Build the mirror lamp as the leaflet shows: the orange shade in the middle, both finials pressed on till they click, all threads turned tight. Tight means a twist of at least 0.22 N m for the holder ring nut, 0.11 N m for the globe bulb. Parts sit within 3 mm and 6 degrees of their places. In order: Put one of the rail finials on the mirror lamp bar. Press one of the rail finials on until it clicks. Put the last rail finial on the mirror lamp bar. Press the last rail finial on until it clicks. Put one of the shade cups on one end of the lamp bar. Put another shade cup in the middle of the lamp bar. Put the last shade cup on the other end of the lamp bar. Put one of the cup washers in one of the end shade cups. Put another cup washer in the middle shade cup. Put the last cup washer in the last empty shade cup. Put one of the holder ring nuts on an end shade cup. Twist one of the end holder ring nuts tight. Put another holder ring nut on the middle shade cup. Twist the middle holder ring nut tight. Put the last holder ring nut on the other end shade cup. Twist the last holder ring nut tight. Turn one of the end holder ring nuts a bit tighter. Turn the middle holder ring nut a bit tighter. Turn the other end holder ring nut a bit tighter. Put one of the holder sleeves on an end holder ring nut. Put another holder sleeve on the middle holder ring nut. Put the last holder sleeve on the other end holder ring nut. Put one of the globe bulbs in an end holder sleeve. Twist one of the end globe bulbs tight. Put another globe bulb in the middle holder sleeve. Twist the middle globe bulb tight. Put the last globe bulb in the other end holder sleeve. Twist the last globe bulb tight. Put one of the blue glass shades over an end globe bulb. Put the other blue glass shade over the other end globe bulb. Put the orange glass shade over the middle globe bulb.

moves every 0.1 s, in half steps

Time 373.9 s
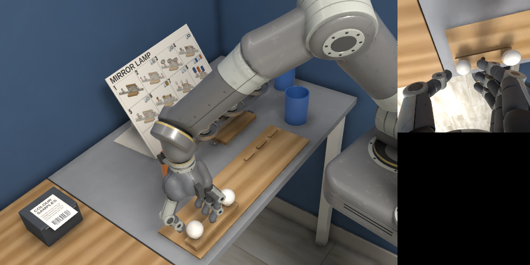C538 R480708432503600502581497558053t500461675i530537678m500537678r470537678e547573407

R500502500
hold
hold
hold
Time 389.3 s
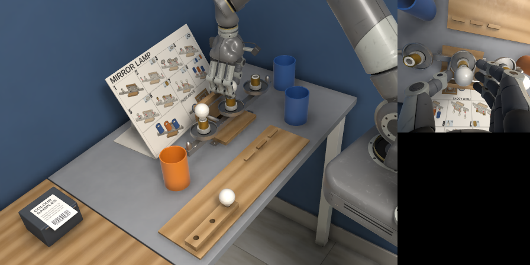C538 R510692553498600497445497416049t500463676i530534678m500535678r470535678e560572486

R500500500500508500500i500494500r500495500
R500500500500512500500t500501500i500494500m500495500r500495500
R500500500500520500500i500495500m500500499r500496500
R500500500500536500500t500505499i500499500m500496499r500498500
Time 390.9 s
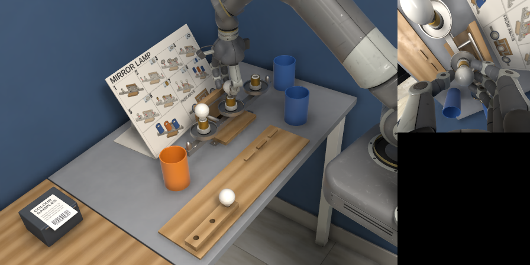C538 R510692553498600503471497596039t500469676i530524677m500532679r470522677e541576469

R500500503501604499500
R500502503500604500500
R501500501500606500500
R503500503500606500500e455542479
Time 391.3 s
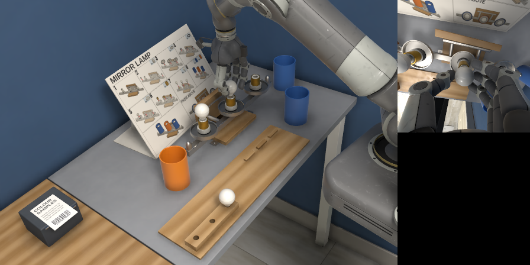C538 R510692553502600503558496581039t500469676i530524677m500532679r470522677e533583464

R503500503500604500500
R503500503500604500500
R504502502500604500500
R503500500500606500500
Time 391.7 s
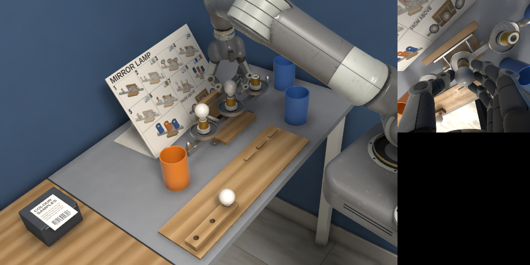C538 R510692553503600501599497514039t500469676i530524677m500532679r470522677e524593460

R503500500500606500500e465552492
R504502499499604501500
R504500499499604501500
R504500499499598499500
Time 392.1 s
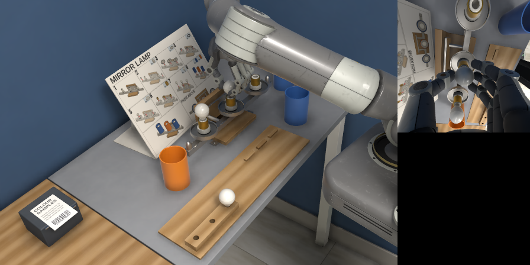C538 R510692554503600499584497445039t500469676i530524677m500532679r470522677e517603458

R503500497499560499500
R503500497
hold
hold
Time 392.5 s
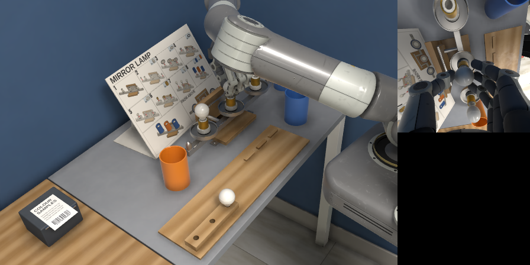C538 R510693554503600497558496419039t500469676i530524677m500532679r470522677e515607458

R501500499500500500500
hold
hold
hold
R500500500500500500500
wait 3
R503500497500498500500t500507498m500492498
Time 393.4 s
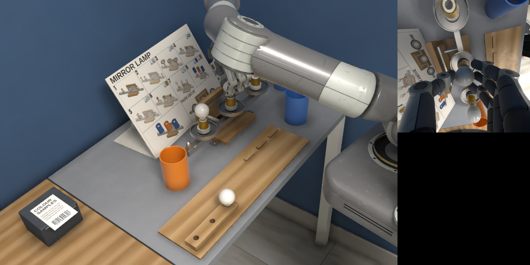C538 R510693554503600498558496419039t500470676i530524677m500532679r470522677e515608458

R503500497499492501500t500502500m500498500
R502500496499480501500t500499500i500501500m500501500r500501500
R502500496500464500500t500498500i500503500m500503500r500503500
R503500497500434500500t500497500i500504500m500504500r500504500
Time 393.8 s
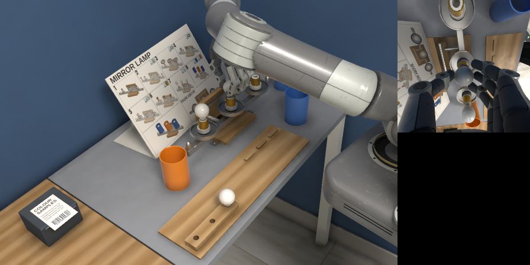C538 R510693553503600498570496429043t500467677i530525677m500533679r470523677e516605458

R501500499500408500500t500497499i500506500m500505499r500506500
R500500500500396500500t500495499i500508501m500503499r500510501
R500500500500394500500i500507501m500501499r500509501
R500498500500396500500t500498500i500505501m500499500e531456506
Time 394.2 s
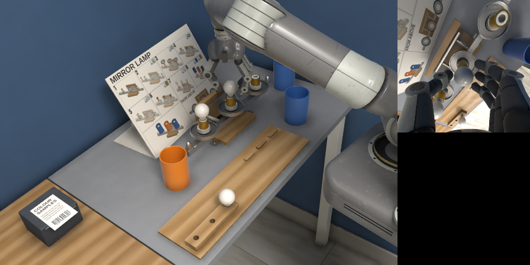C538 R510693553504600500600496497051t500462676i530533677m500537678r470532677e523594460

R501498499501396501500m500499500
R501500499500394500500r500502500
R500498500500394500500
R500498500500396500500
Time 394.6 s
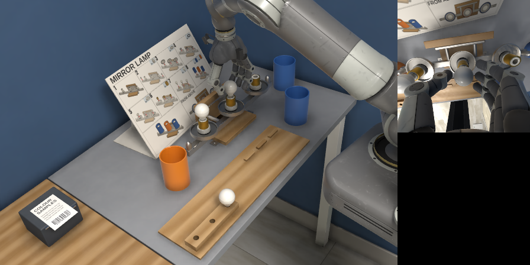C538 R510693553502600502570497571051t500462676i530535678m500536678r470535678e531584464

R501500499500396500500
R501500499500396500500i500501500e536470521
R501500501500394500500
R500500500500394500500
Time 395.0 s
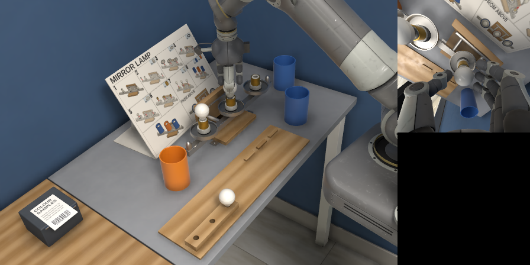C538 R510693553500600504495496600051t500462676i530535678m500536678r470536678e540577469

R500498500500396500500
R501498501500396500500
R501500501499396501500e533488526
R501500501499396501500
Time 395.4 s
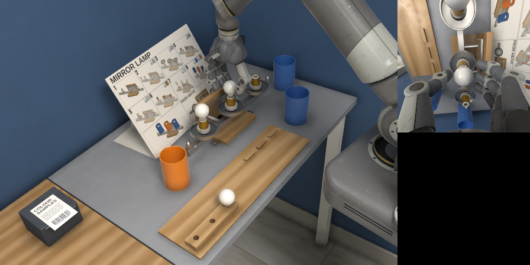C538 R510693553497600502424496565051t500462676i530536678m500536678r470536678e548573475

R501500499500394500500
R500498500500394500500
R500500500500396500500
R500500500500396500500
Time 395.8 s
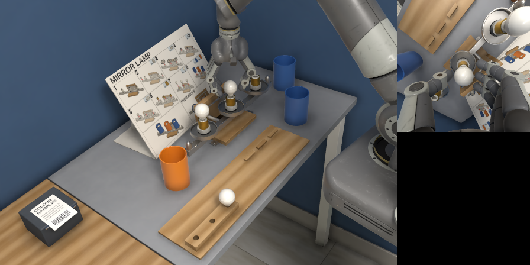C538 R510693553496600499401496489051t500462676i530536678m500536678r470536678e555572481

R500500500500394500500e518502522
R501500501500394500500
R500500500500402500500
R499500501500440500500
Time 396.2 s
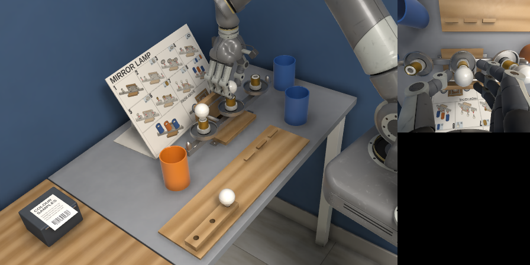C538 R510693553498600497432496427051t500462676i530536678m500536678r470536678e560572486

hold
R500500500
hold
hold
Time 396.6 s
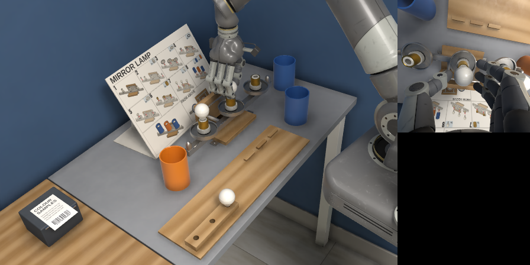C538 R510693553498600497446496416051t500462676i530536678m500536678r470536678e560572487

hold
R500500500500502500500t500508500i500492500m500491500r500492500
R500500500500504500500t500502500i500499500m500499500r500500501
R500500500500506500500t500505499i500498500m500497499r500498500
